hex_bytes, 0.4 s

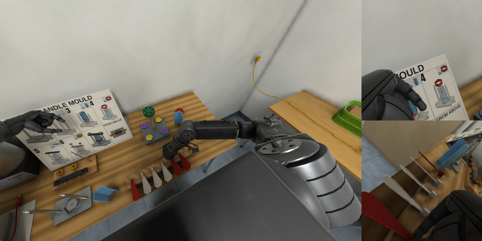R -48 608 212, -1 100 3, -87 0 -50, 0, tips 13 33 105, 13 47 106, 5 37 56, -8 33 51, -17 33 46. L -438 362 243, 53 82 21, 26 7 -96, 16, tips 13 -19 105, 13 -60 106, 5 -36 62, -9 -33 56, -18 -33 50. Base. Head -27 54. Camera 655, 0 81 59, 100 0 0

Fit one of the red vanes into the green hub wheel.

7CF7FC6207F7817865FFF8008008008008008008008008008017FF7EE800800800800800800800800800CCC800800800800800800800800800800800800800800800800800800800800
